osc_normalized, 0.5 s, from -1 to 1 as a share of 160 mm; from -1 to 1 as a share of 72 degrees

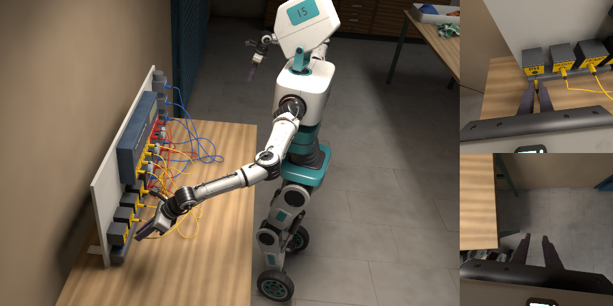R 415 -439 191, 25 3 -97, 10 -100 0, 32. L 409 803 131, 61 19 -77, 29 -96 0, 12. Base. Camera -196 1679 1274, 25 -76 -59, -93 -35 6

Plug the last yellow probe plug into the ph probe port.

[0.000, 0.000, 0.000, 0.000, 0.000, 0.000, 0.50, 0.055, 0.009, 0.000, 0.000, 0.000, 0.000, 0.99, 0.000, 0.000, 0.000]
